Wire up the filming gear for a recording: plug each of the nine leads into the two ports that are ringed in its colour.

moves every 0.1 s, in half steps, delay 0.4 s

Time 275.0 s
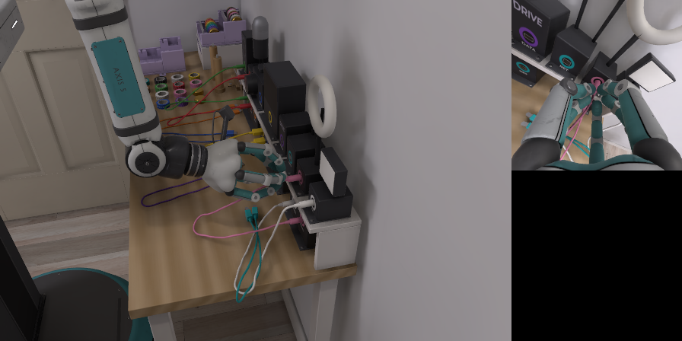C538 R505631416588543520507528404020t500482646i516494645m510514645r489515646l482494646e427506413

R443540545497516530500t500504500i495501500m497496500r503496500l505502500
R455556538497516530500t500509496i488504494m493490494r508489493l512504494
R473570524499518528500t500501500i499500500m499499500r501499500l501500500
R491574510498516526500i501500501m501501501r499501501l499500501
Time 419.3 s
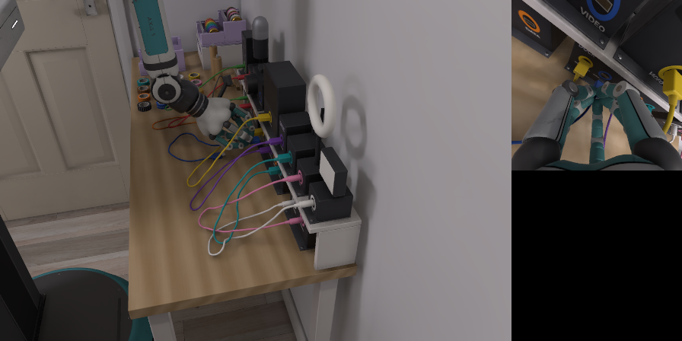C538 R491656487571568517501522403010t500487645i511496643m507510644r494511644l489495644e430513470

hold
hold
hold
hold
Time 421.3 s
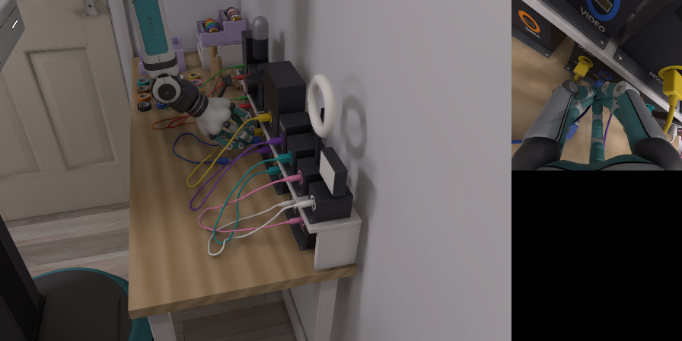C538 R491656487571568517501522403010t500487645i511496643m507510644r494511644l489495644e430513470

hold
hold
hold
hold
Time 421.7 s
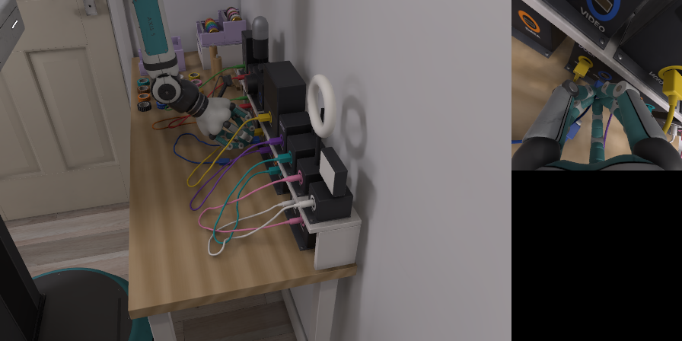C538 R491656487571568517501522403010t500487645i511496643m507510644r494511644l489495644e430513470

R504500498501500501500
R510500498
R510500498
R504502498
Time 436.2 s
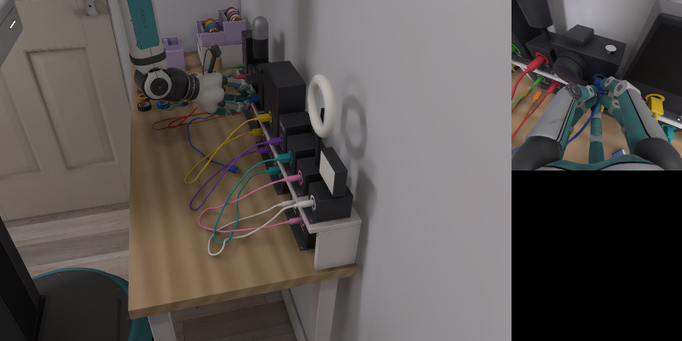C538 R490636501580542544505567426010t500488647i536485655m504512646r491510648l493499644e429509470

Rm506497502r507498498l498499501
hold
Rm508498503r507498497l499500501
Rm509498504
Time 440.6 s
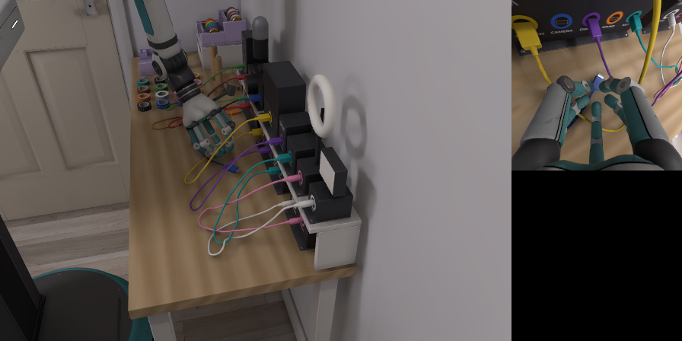C538 R476661479548580464424519438026t500479646i520493646m512517647r487517646l480494646e422512487

R503512494
R500508497t500501500i499501500m499499500r501499500l501500500
R499506499i498501499m498498498r501499499l502501499
R499506499t500504498i494502497m496495497r502496498l504502498
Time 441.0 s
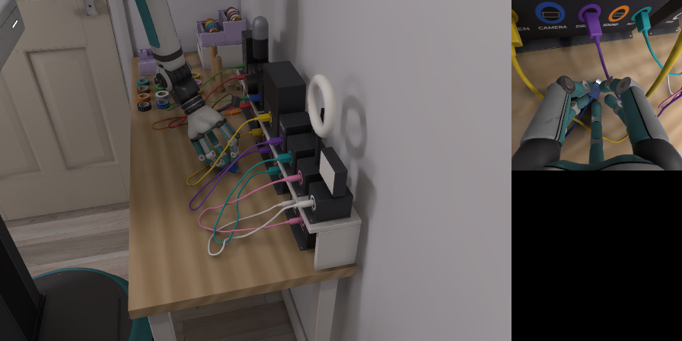C538 R479668476549580466426518436026t500479646i520493646m512517647r487517646l480494646e426519484

R497506497t500505498i493502497m496494497r502495498l505503498
R496506499t500503498i496502498m498496498r501497499l502502499
R496504499i497501499m498497499r500498500l501502500
R496504499t500501500r500498500l501502500
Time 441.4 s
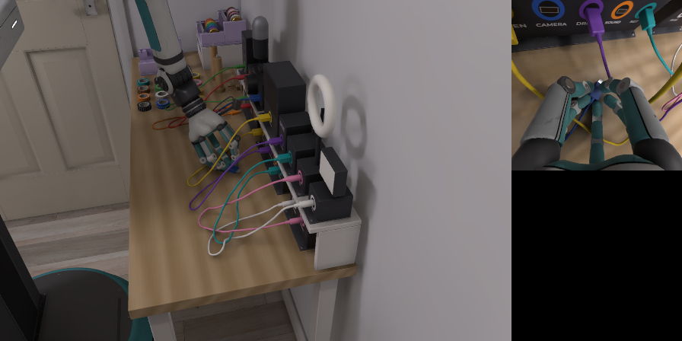C538 R479669476549580466426518436020t500480646i517494645m511515645r491514644l484494644e426520484

Rr499498500
hold
Rt500502500i499501500m497498499r499498500l500503500
hold
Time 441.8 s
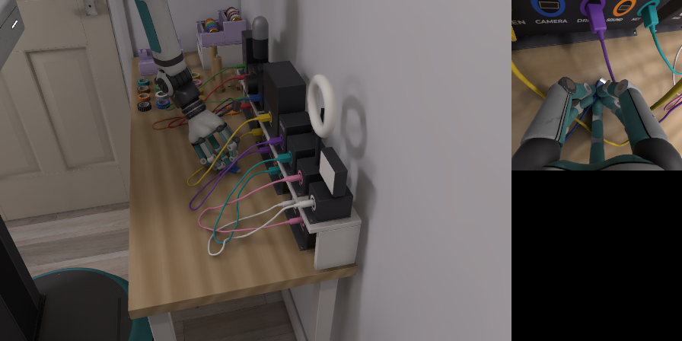C538 R479670476549580466426519436013t500484644i513496643m509511644r494512643l489494643e426521485

Ri498501500
Rt500502499i498501499r499497499l501503499
Rm497497498
R497502497499500499500
R496500499494500492500r499497500
R494500500488500484500
R494500500486500479500
R494498500486500479500m497498499
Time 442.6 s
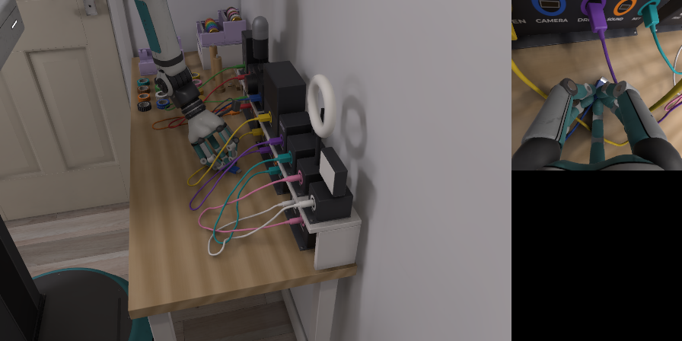C538 R479670476550579465426519436012t500485645i511496643m509511644r495511643l489494643e426521485

R496496499491500486500l501503500
R497494497
R498490496i499501500
R500486497t500502500r501498499
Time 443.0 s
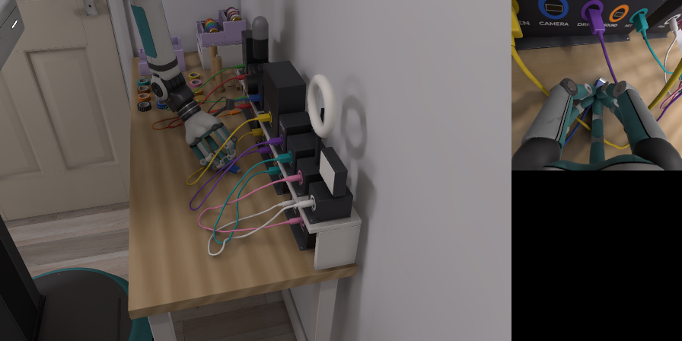C538 R478669476560569459428522434011t500485644i510496643m508510644r494511644l490494643e424526491

R499486499
Rm498497499r501497499
R499496499t500502499i499501500l503502499
Ri498501499m497497498r501496498
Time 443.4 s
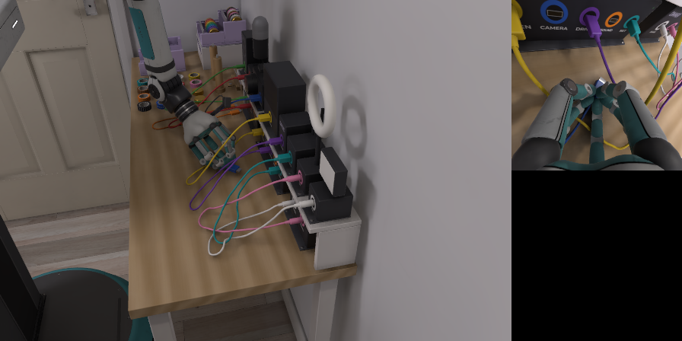C538 R478667476561567458429523434010t500485645i510496643m508510644r494510644l489495644e423526491

Rt500503499
R499494499i498501499l503503498
R499488499r502496498
R499484499m497497498
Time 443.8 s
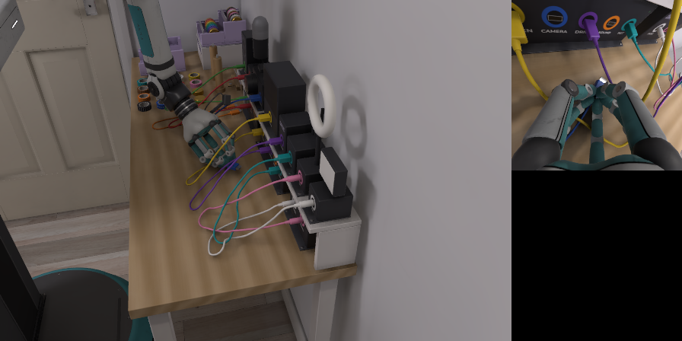C538 R478666476561567457429523434010t500486645i510496643m507510645r494511644l489495644e423525491

R499484499
Rm497496498
R497496497500498500500
hold
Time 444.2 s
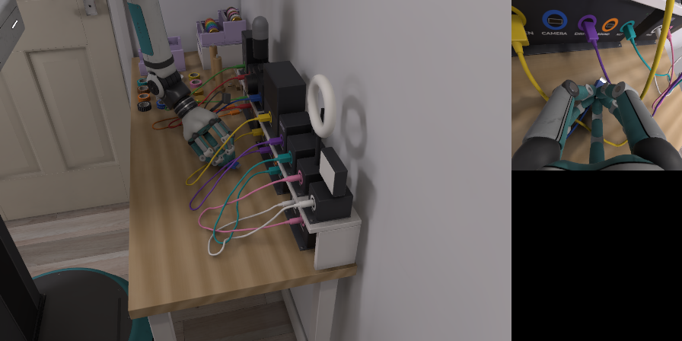C538 R478664476561567457429523434009t500487645i509496643m507510644r494510644l489495645e423523491

hold
R500498497
hold
hold
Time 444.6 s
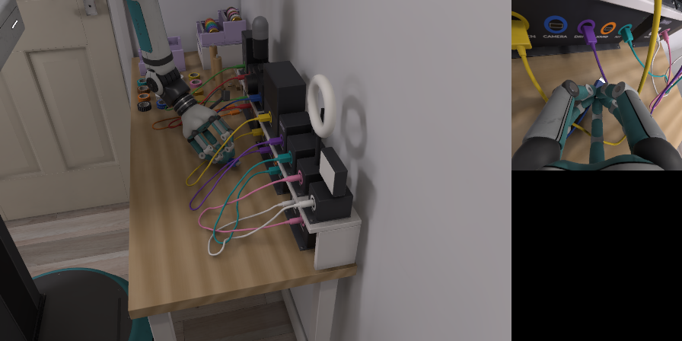C538 R478663476562567458429523433009t500487645i509496643m507509645r494510645l489495645e422522491

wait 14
R502496507500486500500
R505492515501472501500
R505490515501466501500
R506490514501466501500
R508488512501466501500
R508486512501466501500
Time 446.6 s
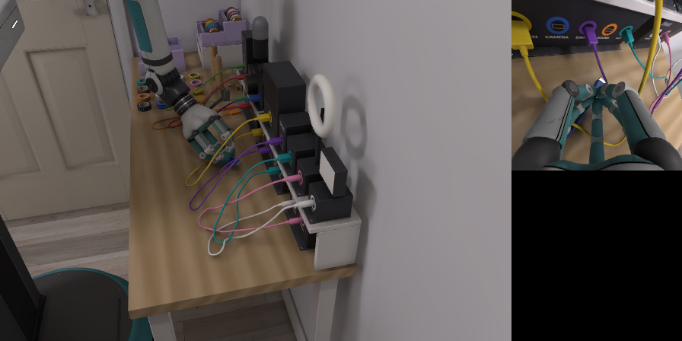C538 R479663478564567462434523428009t500487645i509496643m507509645r494510645l489495645e423521490

R509484511500464500500
R509484508500466500500
R512482505501466501500
R514482505501466501500
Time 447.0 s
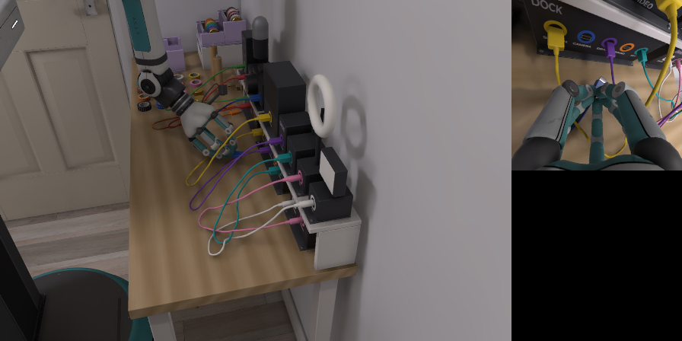C538 R481661482571568481455522414009t500487645i509496643m507509645r494510645l489495645e424517486

R516486503501466501500
R519490503501466501500
R520494505501474501500
R521498503500484500500
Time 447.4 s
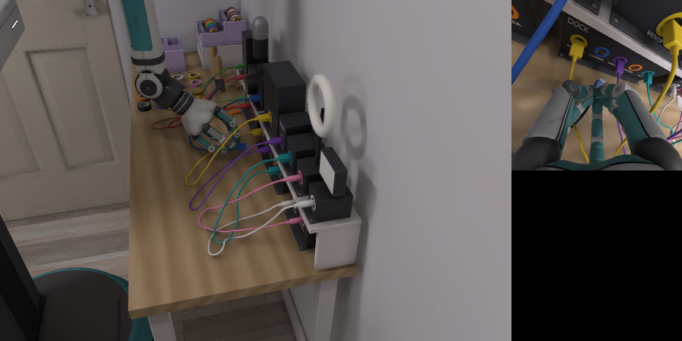C538 R484658485573568500479522405009t500487645i509496643m507509645r494510645l489495645e427513478

R520500502500492500500
R517500502
R510500501
R503498500
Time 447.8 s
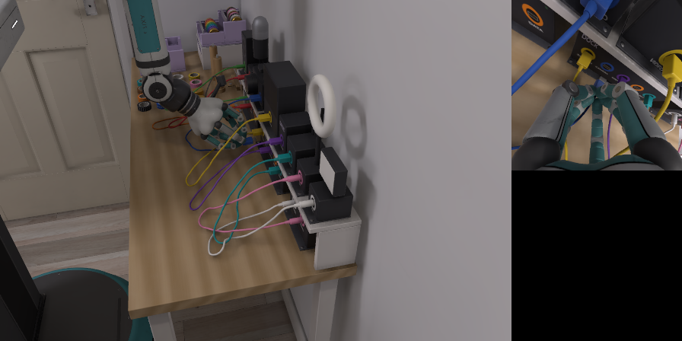C538 R488656487571569515500522403009t500487645i509496643m507509645r494510645l489495645e430512471

hold
hold
hold
hold
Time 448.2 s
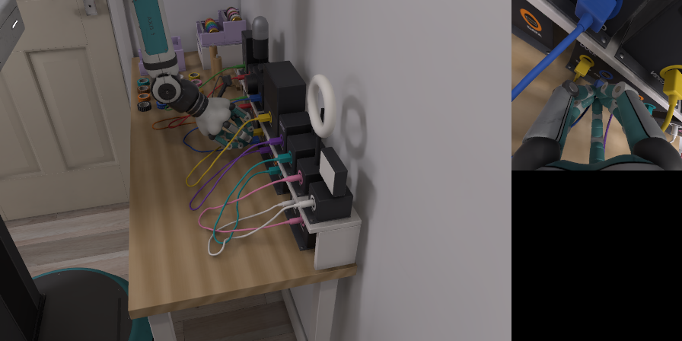C538 R491657487570569517502522403009t500487645i509496643m507509645r494510645l489495645e430513470

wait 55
R500498497
R506498497501502499500
R510500498
R508500500
R506500497
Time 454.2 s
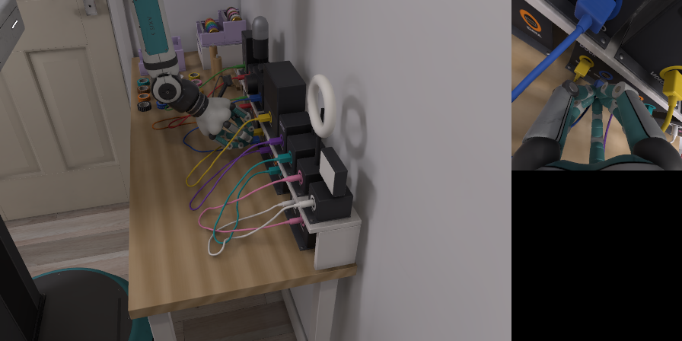C538 R491657487570569517502522403009t500487645i509496643m507509645r494510645l489495645e430513470

R503502497
R503502497
R503502497
R503500497l504503498
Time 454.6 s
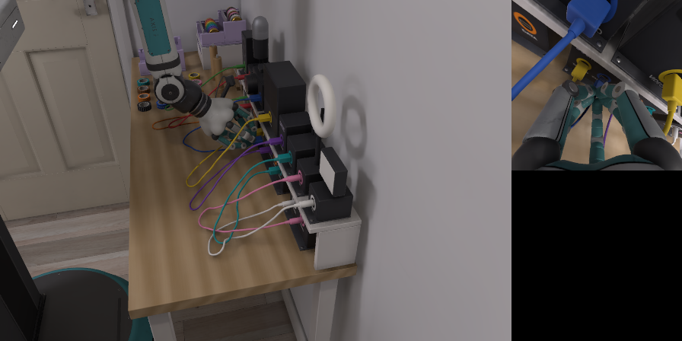C538 R493657487571569517501523403009t500487645i509496643m507509645r494510645l489495645e431514470

R504498498
R506496500
R507492501501500496500
R510488501504502490500
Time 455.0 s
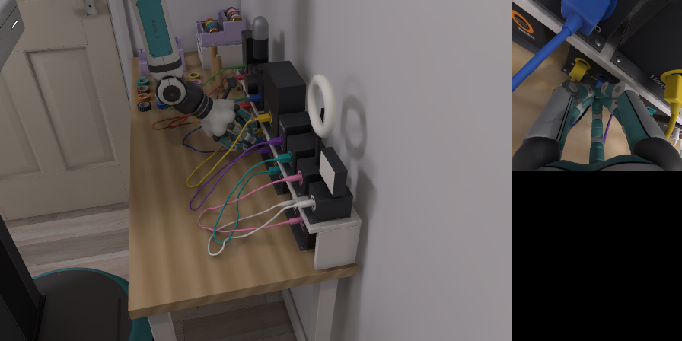C538 R494658487571569517501523403009t500487645i509496643m507509645r494510645l489495645e431515470

R510486501503502484500i498501499
R510488501505500480500
R510492501504500477500t500502499
R507496501506500476500
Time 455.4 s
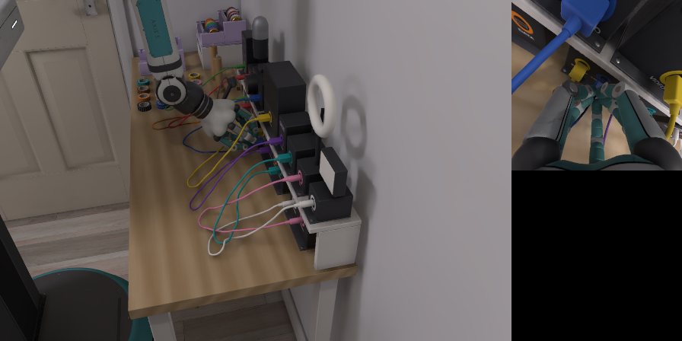C538 R494657487572567517501523403009t500487645i509496643m506509645r492511645l487495646e431515470

R507500501507500474500
R508500500506500476500
R508498500503500484500
hold
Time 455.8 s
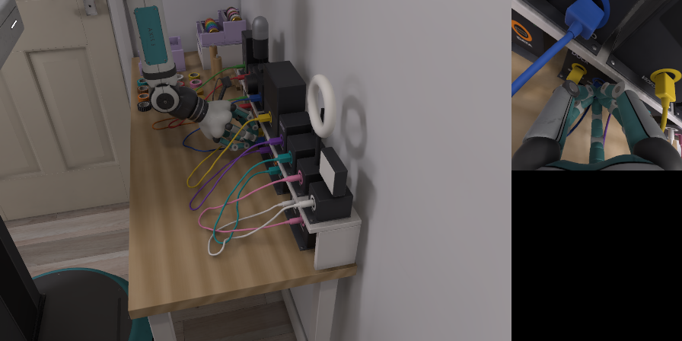C538 R495656487580557518504525403009t500487645i509496643m506509645r493511645l487495645e432518471

hold
hold
hold
hold
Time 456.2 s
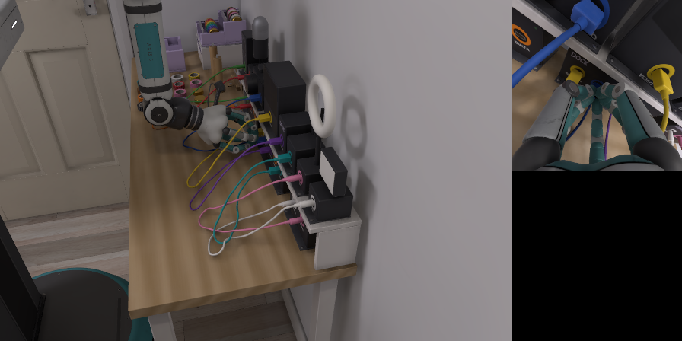C538 R495656487587546520507528404009t500487645i509496643m506509645r493511645l488495645e433526472

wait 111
R503496500m498497498
R500496497t500500499i501500501m500500499r501498499l502502499
R497496497t500494501i508498503m504505501r497503501l495500501
Rt500492502i510497503m506508502r495506502l492499502
R490496496l491498502
R481494494i505499501l495499501
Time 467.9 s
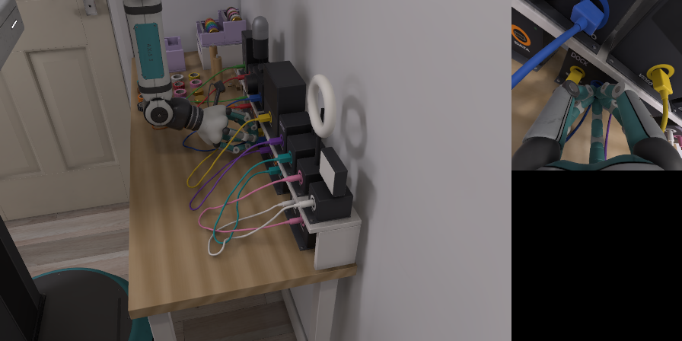C538 R495656487587546520507528404009t500487645i509496643m506509645r493511645l488495645e433526472

R470486492
R463480491
R454478488
R445478486
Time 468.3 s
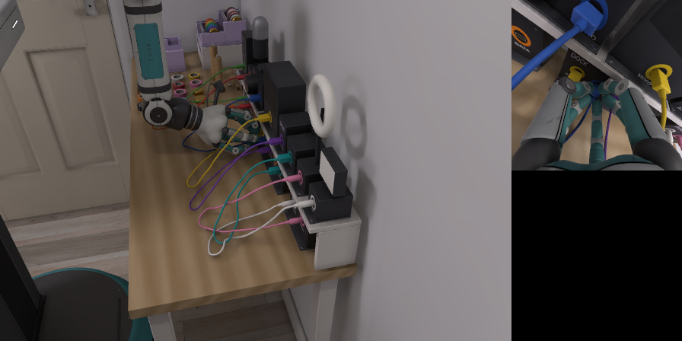C538 R494656487587545520507528404023t500480646i518494646m511515646r489516646l482494647e433526472

R433478485499500504500
R421476486498500511500t500502500i498500500m499499500r501498500l502500500
R414478487497500519500t500506500i495501500m497496500r503495500l505501500
R413482489494500524500
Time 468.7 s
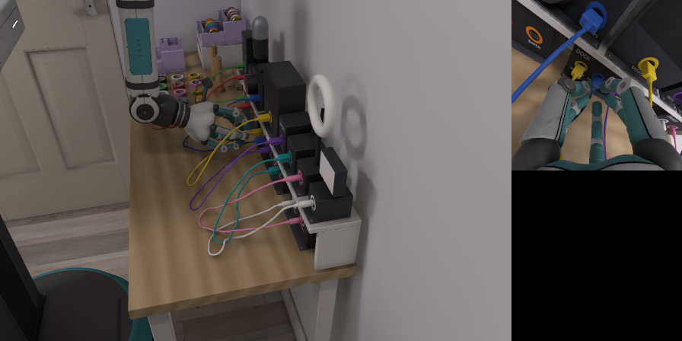C538 R485652485587545520507528404026t500479647i520494647m512517647r488517647l480494647e432521473

R413486495494500527500t500502500i498501500m498498500r501498500l502501500
R412492502494500527500t500504498i494502497m497495497r504495497l506502497
R416496519494500527500t500501500i499501500m499498500r501499500l502501500
R423498535493500529500t500502500i499500500r501499500
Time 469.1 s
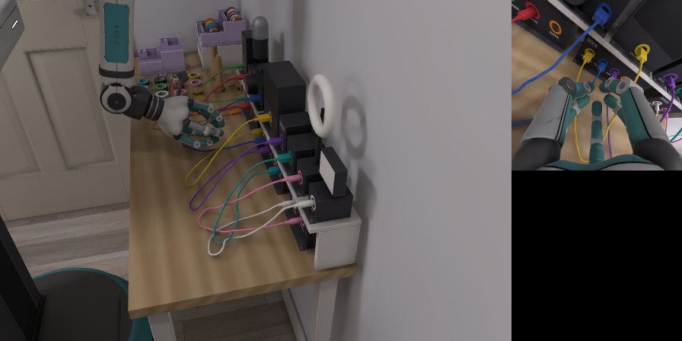C538 R467647482581555519504526404020t500483647i517494647m511515647r490514647l483494647e427510476

R438502554493500529500t500503501i498501501m498498501r501498501l502501501
R451506569494500527500t500502499i497501499m498498499r502497498l503501498
R459508579496500529500t500505497i492503496m495494496r505493496l508503496
R463508580494500530500t500501500i498500500m499499500r500499500l502500500
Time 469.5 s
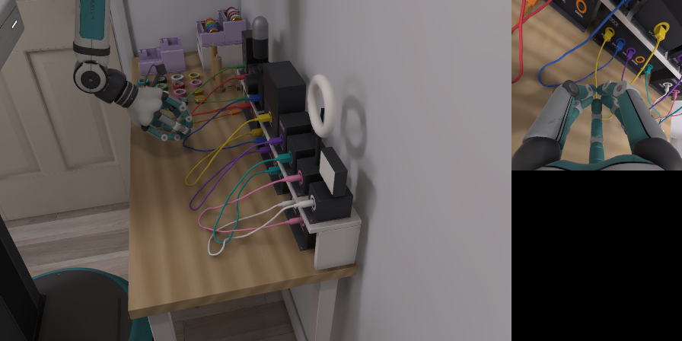C538 R448646485568571516500522402012t500486646i514496646m509512646r492511646l487496646e417500485

R464508578493500529500t500502500i497501499m498497499r502497499l503501499
R466508577494500527500t500503499r502497498l503501498
R470508570496500526500t500501500i499500500m500499500r500500501l501500500
R475510558496500523500t500499500
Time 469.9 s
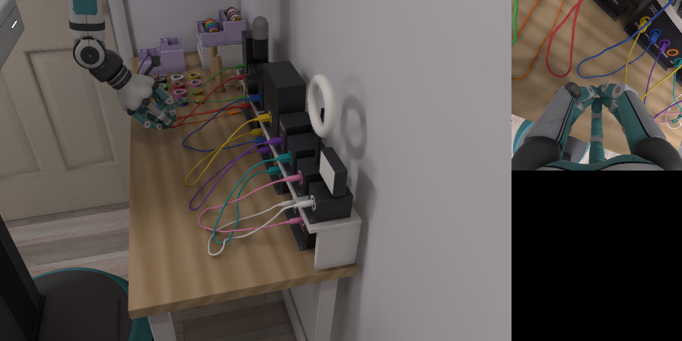C538 R437649501552585512495517402006t500489645i511497645m507510645r494509645l489497646e404493494

R479512551497500519500
R485512540498500514500i499500500
R490512529499500510500t500501500r500499499
R494512522498500509500
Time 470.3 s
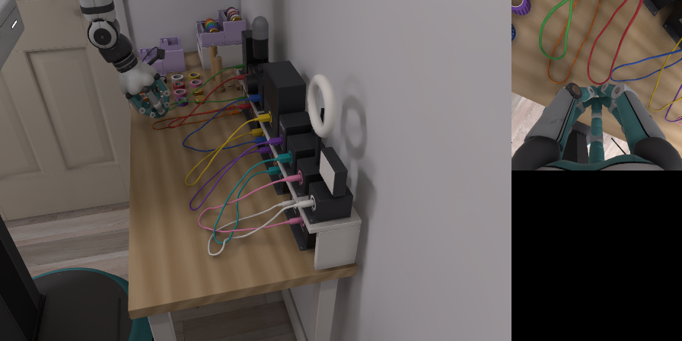C538 R430651515536593508492511401007t500489646i511496646m507510646r493509646l489496646e398492498

R493510520498500509500
R491512525499500507500
R492516527
R493516523
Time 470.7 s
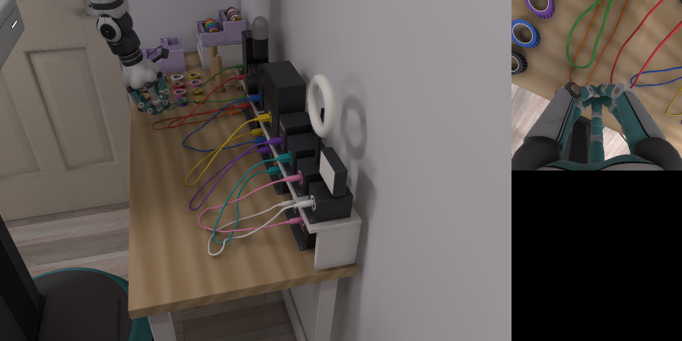C538 R426654526524597505491508401009t500487647i512496647m508510647r493510647l488496647e396495502

hold
R499500499
hold
hold
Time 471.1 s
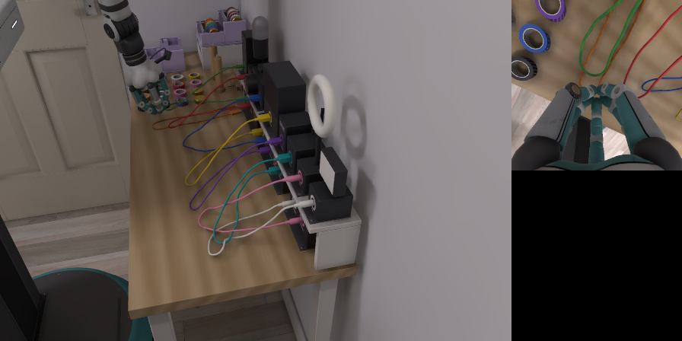C538 R425658532520598504491506401009t500488647i512496647m508510647r493510647l488496647e395499506

hold
R496510496
R494522495
R494530495
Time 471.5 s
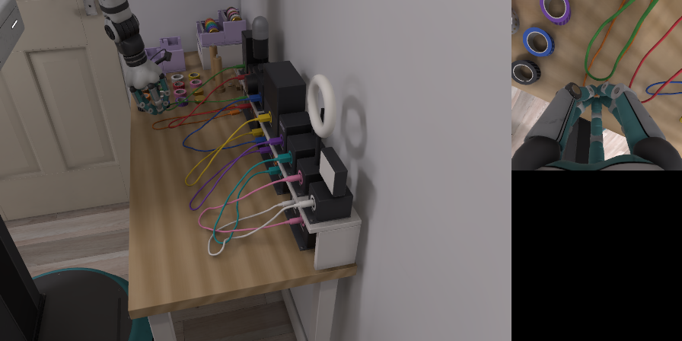C538 R424659533520598504491506401009t500488647i512496647m508510647r493510647l488496647e395499506

R496532496
R497530497
R500526497
R500520497
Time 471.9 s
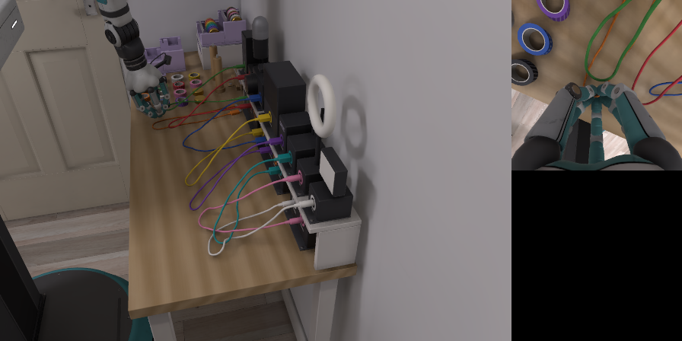C538 R424663532520598504491506401009t500488647i512496647m508510647r493510647l488496647e396503508

R500514497503498500500
R490508493
R480506490500500500500
R467504483
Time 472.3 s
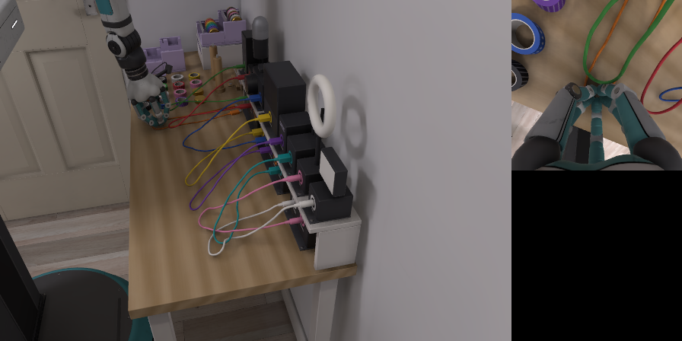C538 R424669532520598504491506401009t500488647i512496647m508510647r493510647l488496647e398509510

R459504474r498501501l498501501
R460504461r498501502l497501502
R468504449r497502502l497502502
R481504440
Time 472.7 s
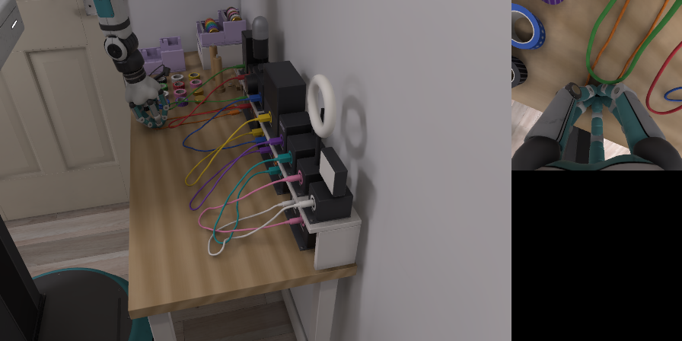C538 R421670531520598505491507401007t500487647i512496647m508510647r495508646l491496646e397509510

R494504435l496502502
R504504433
R506506433r497503502l496503501
R509506433
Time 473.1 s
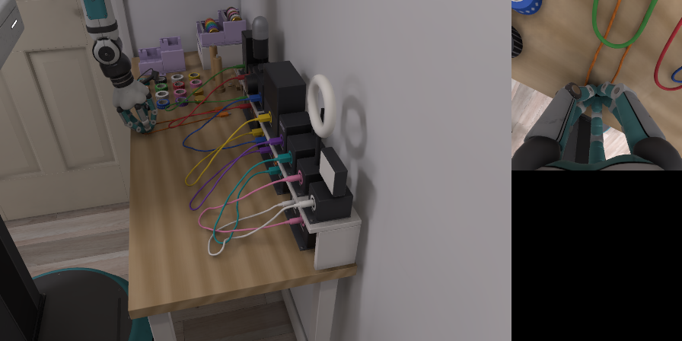C538 R414670522521598506492507401008t500487647i512496647m508510647r494508646l491495646e396507510

R512504433
R512504433l496504501
R511506434l496504501
R511506434r498504502l497504502
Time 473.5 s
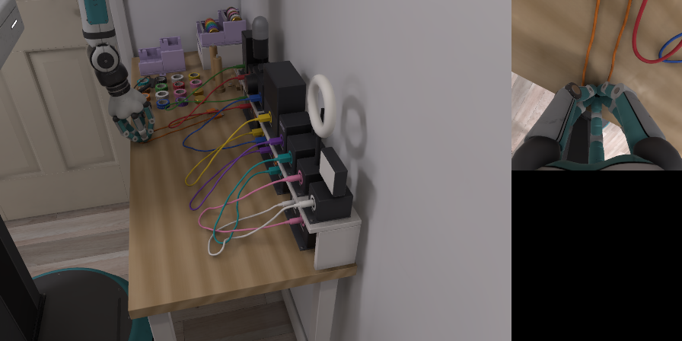C538 R416670509520598506492508401008t500487647i512496647m508510647r493508646l490495646e403507505

R511504434
R511504434m499500500
R511506437r498504503l496504502
R511506440
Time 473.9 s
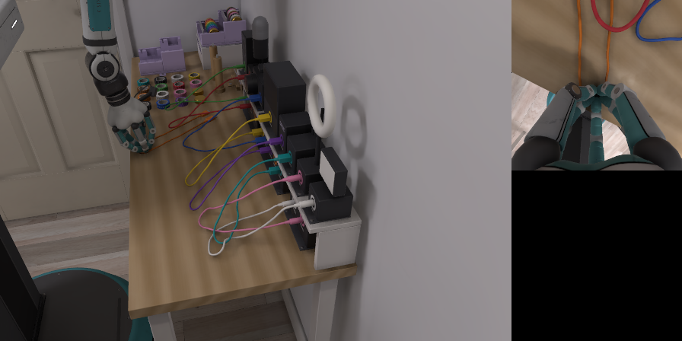C538 R419670496520598506492507401008t500487647i512496647m508510647r493508646l489496646e412507497

R510506444
R507506453
R504506463
R502506477r497505502
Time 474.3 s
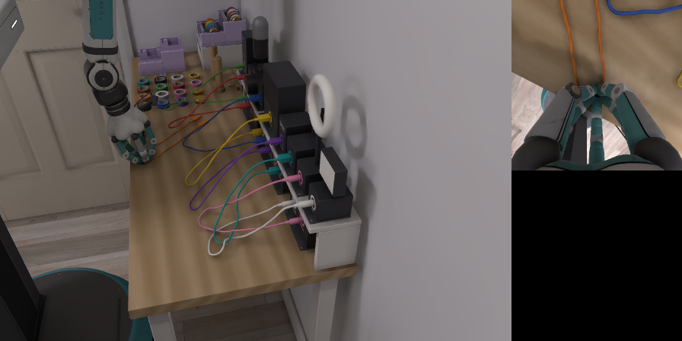C538 R422670484520598506492507401008t500487647i512496647m508510647r494509646l490496647e420507486

Rl495505501
hold
Rl495505502
R498506493r497505503
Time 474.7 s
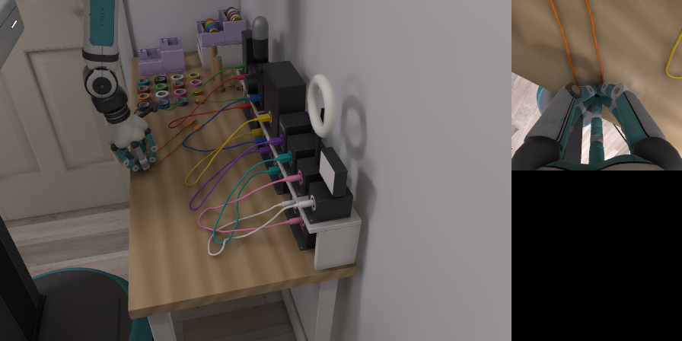C538 R424670477520598506492507401008t500487647i512496647m508510647r494509646l490496647e424508480

R500506482
R504506469m499499499
R506506460l494504502
R509506451
R508506443m499500500
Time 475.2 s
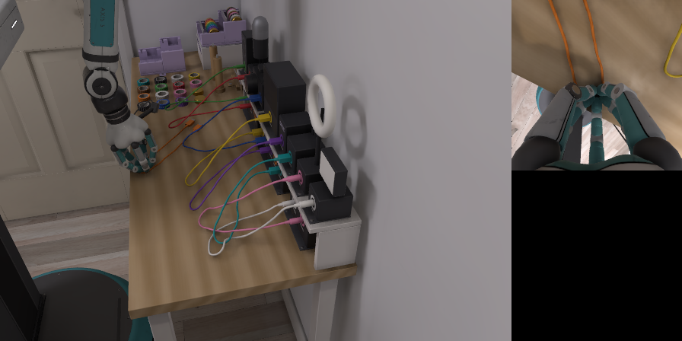C538 R424670476520598505492507401008t500487647i512496647m508510647r493509646l490497646e425508478

R511506437
R511506434
R511506434
R511506434
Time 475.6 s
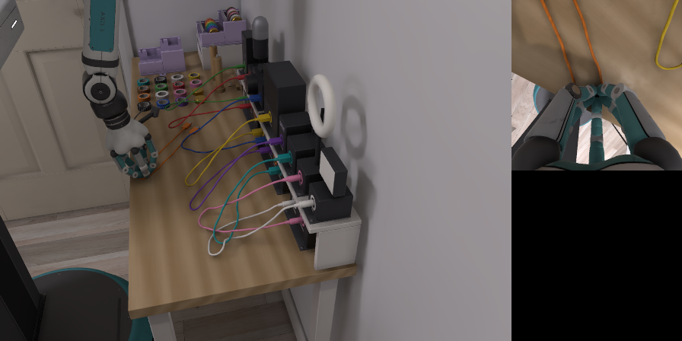C538 R426670468520598505492507401008t500487647i512496647m507510647r493509646l489496646e429508468

R514504434
R514504434
R514506434r498504503
R514506434
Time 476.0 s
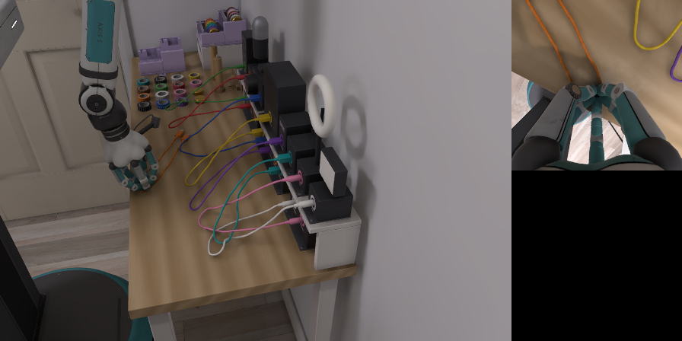C538 R428670455520598506492507401008t500487647i512496647m507510647r493509646l489496646e433508451

R514504434
R512504436
R512506438
R511506446r498505503
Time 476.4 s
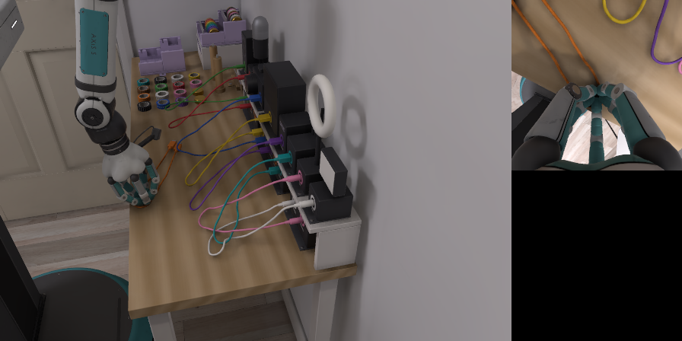C538 R431669441520598506492507401008t500487647i512496647m507510647r493509647l489497647e433507435

R510506453
R506506460
R504506469l496504502
R503506481m499499499
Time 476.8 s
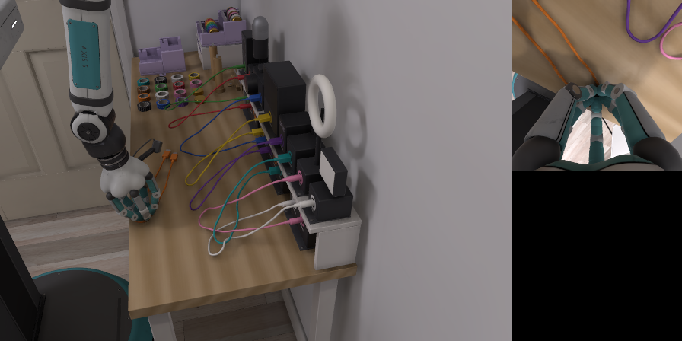C538 R434669429520598505492507401008t500487647i512496647m507510647r493509647l488497647e430507422

hold
Rr497506502l496503501
hold
R501504499m499500500
